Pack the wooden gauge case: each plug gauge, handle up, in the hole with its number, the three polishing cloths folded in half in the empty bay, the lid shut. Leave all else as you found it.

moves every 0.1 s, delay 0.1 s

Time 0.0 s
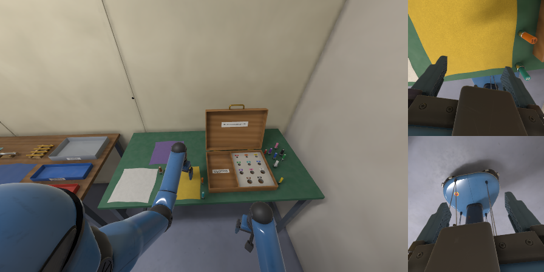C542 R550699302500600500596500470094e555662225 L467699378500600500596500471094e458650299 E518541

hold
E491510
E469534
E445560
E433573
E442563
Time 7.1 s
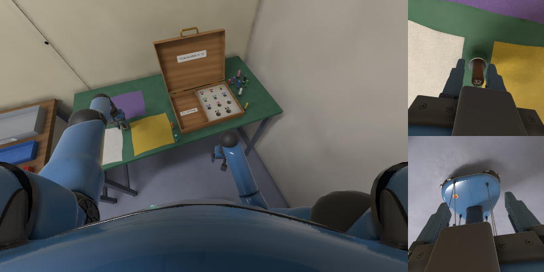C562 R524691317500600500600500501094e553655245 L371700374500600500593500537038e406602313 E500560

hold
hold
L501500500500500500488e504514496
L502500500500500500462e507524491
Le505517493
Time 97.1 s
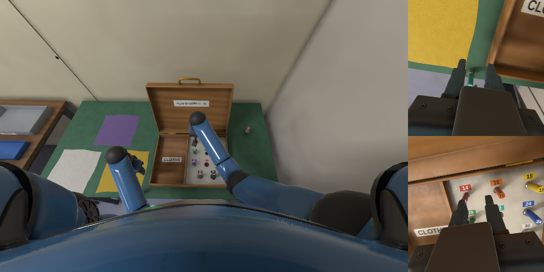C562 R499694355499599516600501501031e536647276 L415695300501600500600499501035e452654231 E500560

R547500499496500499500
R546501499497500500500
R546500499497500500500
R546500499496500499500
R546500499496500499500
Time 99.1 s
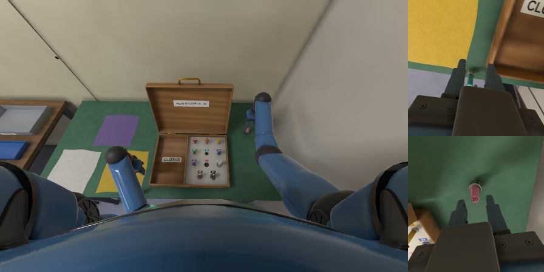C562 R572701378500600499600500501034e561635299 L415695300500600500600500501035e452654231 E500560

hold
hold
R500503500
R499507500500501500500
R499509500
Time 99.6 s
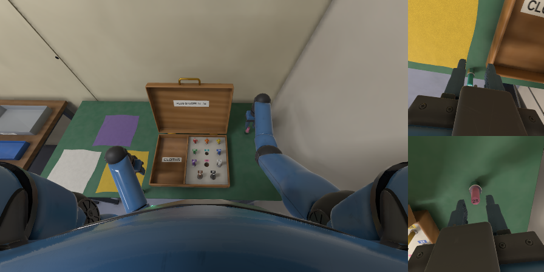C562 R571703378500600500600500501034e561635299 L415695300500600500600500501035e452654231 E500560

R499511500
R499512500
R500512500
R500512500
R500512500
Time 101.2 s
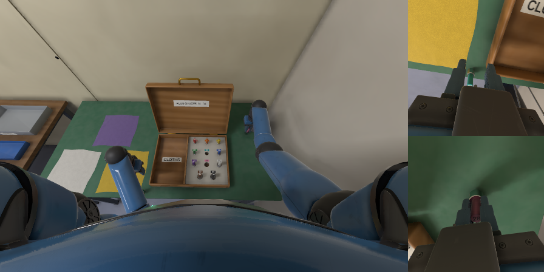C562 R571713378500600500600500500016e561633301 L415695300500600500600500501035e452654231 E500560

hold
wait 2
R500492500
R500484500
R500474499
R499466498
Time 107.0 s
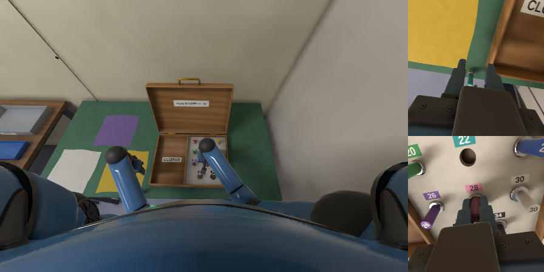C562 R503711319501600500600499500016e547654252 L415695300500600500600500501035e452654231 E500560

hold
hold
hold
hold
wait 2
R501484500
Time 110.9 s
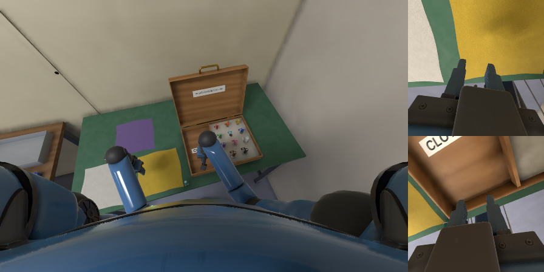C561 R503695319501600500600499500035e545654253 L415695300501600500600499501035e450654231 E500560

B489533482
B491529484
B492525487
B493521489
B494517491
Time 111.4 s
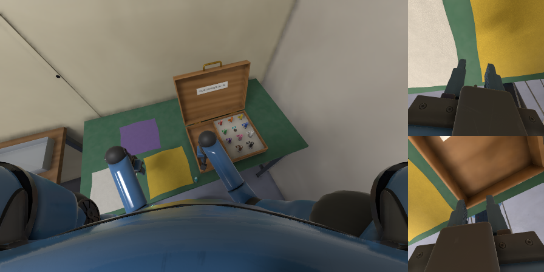C562 R503695319501600500600499500035e546654253 L415695300501600500600499501035e451654231 E500560

B496512494
B498507497
hold
hold
R498500492
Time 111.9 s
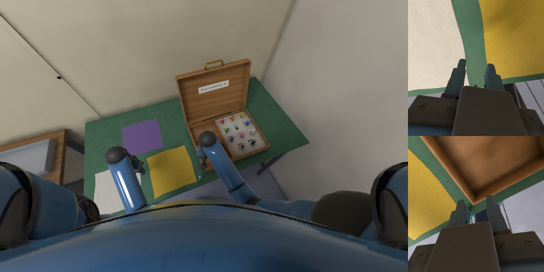C562 R503695319501600500600499500035e547654254 L415695300501600500600499501035e452654231 E500560

R492500482
R487500472
R484500465
R484503464
R486507467
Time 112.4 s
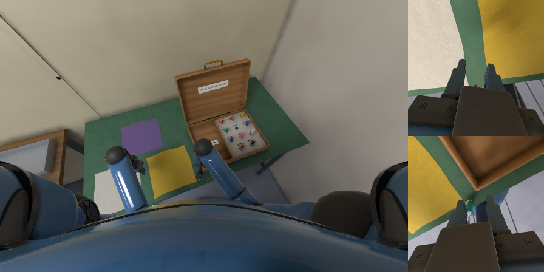C562 R497695305501600500600499500035e550655247 L415695300500600500600500501035e452654231 E500560

R492513480
R497517493
R499512498499500501500
hold
R500500500
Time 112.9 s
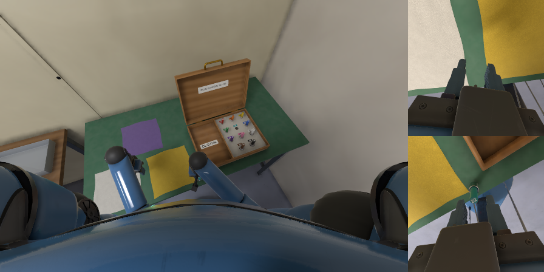C562 R494701298500600500600500500035e552655244 L415695300500600500600500501035e452654231 E500560

hold
R500500500
R500502501
R499506501500499500500
R498509501
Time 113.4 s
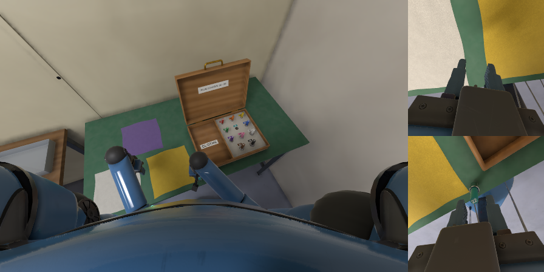C562 R494702298500600500600500500035e552655245 L415695300500600500600500501035e452654231 E500560

R498511500
R499512500
R500512500
R500512500
R500512500
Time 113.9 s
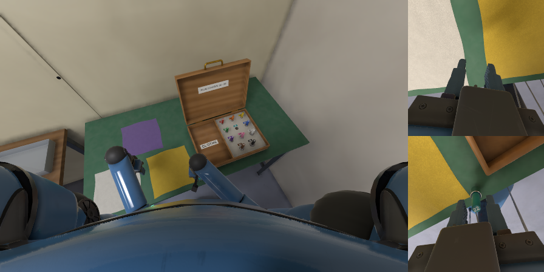C562 R493709298500600500600500501035e552655244 L415695300500600500600500501035e452654231 E500560

R500510500
R500507500
hold
hold
R500500500
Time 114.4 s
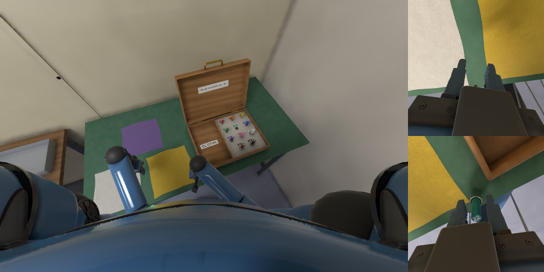C562 R493713298500600500600500501035e552655244 L415695300500600500600500501035e452654231 E500560

hold
R500500500501500500465
hold
hold
hold
hold
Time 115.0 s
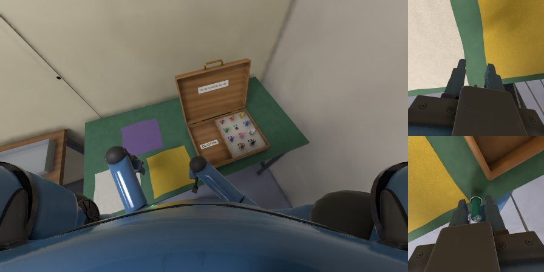C562 R493713298500600501600500501015e552655244 L415695300500600500600500501035e452654231 E500560

hold
hold
hold
R500492500
R500484500
R500474500
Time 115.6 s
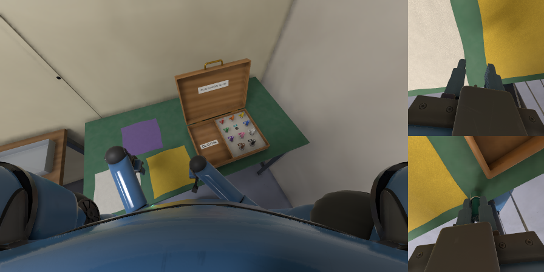C562 R493708298500600501600500501014e552655244 L415695300500600500600500501035e452654231 E500560

R501466501499500500500
R505461506
R510462514
R518476525
R525491535
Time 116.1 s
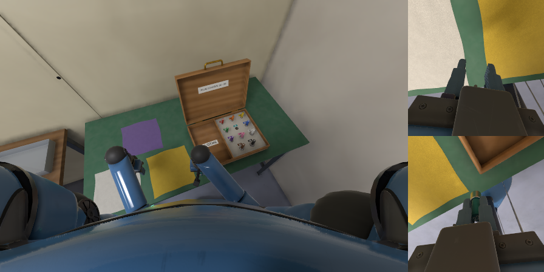C562 R499691307499600500600501501014e550655248 L415695300500600500600500501035e452654231 E500560

R529499539
R530499540
R530500539
R529500539
R529500540
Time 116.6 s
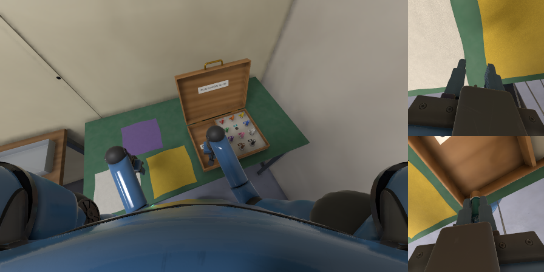C562 R515691328500600499600500501014e547654257 L415695300500600500600500501035e452654231 E500560

R529500540
R529500540
R529500540
R529500540
R529499540
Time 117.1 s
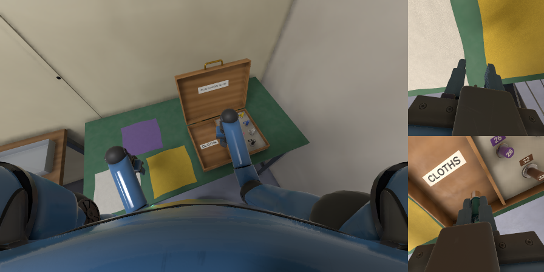C562 R531691351500600499600500501014e547650273 L415695300500600500600500501035e452654231 E500560

R529499539
R529500539
R528500539
R528499540
R529501540
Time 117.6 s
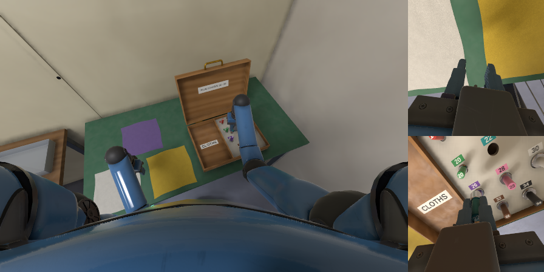C562 R545691370500600499600500501014e551641291 L415695300500600500600500501035e452654231 E500560

R527505537
R519516526
R510525514
R503525505
R500518501
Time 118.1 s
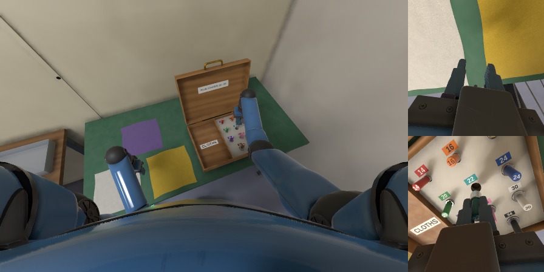C562 R554701382500600499600500501014e554632303 L415695300500600500600500501035e451654231 E500560

R499510499
hold
hold
hold
R500500500
R501501501
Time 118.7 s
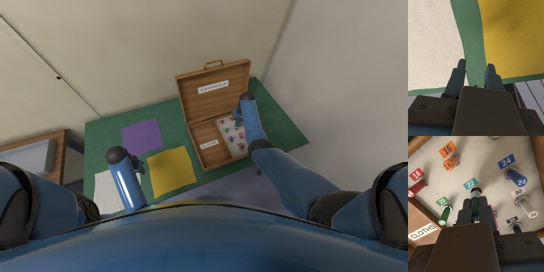C562 R554703383500600500600500501014e554631304 L415695300500600500600500501035e452654231 E500560

R501501501
R500502501
R500503500
R500504500
R500504500
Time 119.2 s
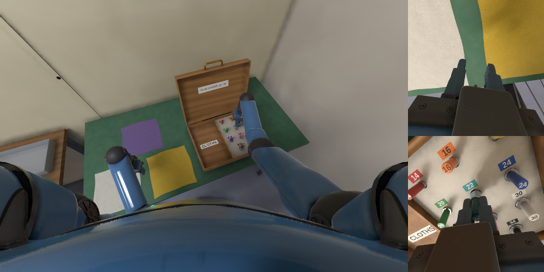C562 R554706383500600500600500501014e554631305 L415695300500600500600500501035e452654231 E500560

R500504500
R500505500
R500505500
R500505499
R500505499
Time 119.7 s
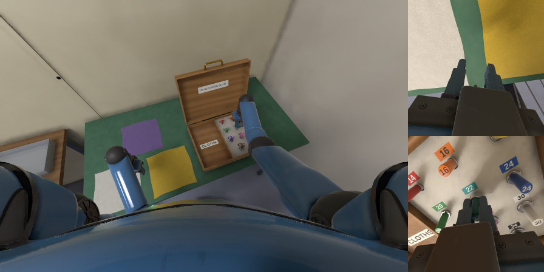C562 R554709383500600500600500501014e554630306 L415695300500600500600500501035e452654231 E500560

R500505500
R500504500
R500504500
R500504500
R500503500
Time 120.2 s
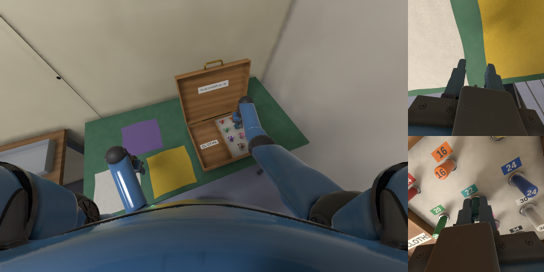C562 R554711383500600500600500501014e554629307 L415695300500600500600500501035e452654231 E500560

hold
R500500500
hold
hold
hold
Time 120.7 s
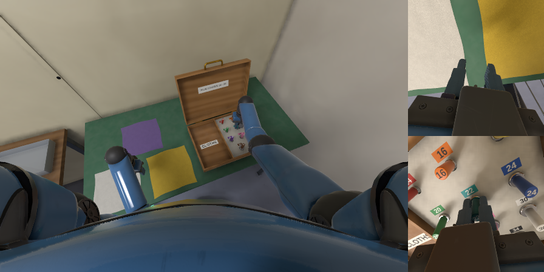C562 R554711383500600500600500501014e554629307 L415695300500600500600500501035e452654231 E500560

hold
hold
R500500500500500500520
hold
hold
hold
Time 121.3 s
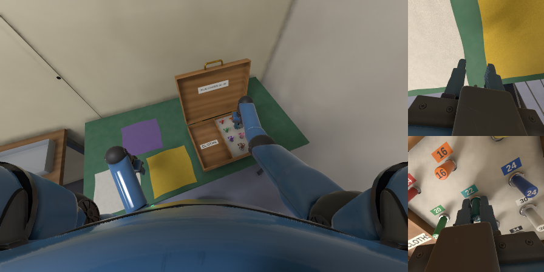C562 R554711383500600500600500501031e554629307 L415695300500600500600500501035e452654231 E500560

hold
hold
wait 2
R500493499 L501500500500498500500
R499484499 L501500500500495500500
R499474499 L502501500500492500500
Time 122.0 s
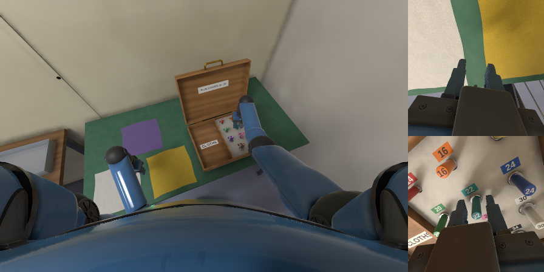C562 R554706383500600500600500501034e554630305 L416695300500600500600500506035e452654231 E500560

R497469497 L503502501500490500500
R491472493500495500500 L504502501500488500500
R484480488499489500500 L504501501500486500503
R478490484499485500500 L504501501500485500500
R475497481500483500503 L504502501500485500500
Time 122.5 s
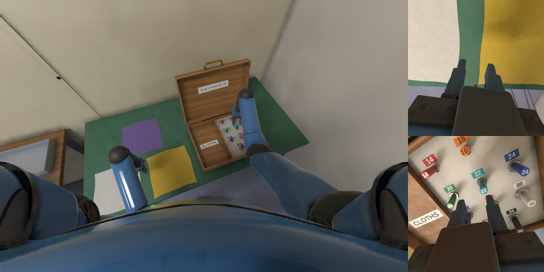C562 R546695377500600500598500518034e551636298 L418696301500600500595500531036e451654230 E500560

R474500480500483501500 L505502501500486500500
R474500481499483501500 L505502500500486500500
R474500480499482500500 L505502500500485500500
R474500480500483500505 L504502501500485500500
R474500480500483500500 L504502502500486500500
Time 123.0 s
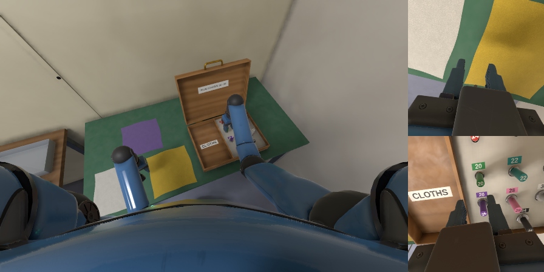C562 R532695366500600500587500549039e546642288 L420697301500600500583500556038e451654229 E500560

R474500481500483500500 L504502501500486500503
R474500481500483500500 L504502501500485500500
R474500480499483500500 L505502501500485500504
R474500480499483500500 L505502501500486500500
R474500480500483501503 L504502501500486500500
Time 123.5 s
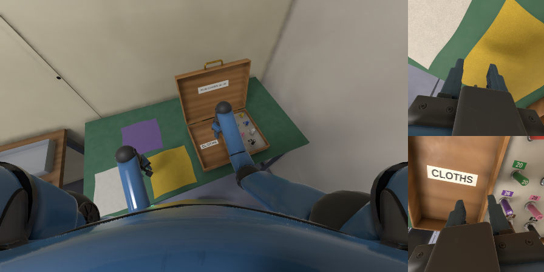C562 R519695356501600500568500573039e542646281 L423698302500600500566501575042e451654229 E500560

R474500481500483501500 L504502501501485500500
R474500481500483500500 L504502501501485500500
R474500480500483500500 L503503501500486500500
R474500480499483500505 L503503501500486500503
R474500481499483500500 L503502501500486500500
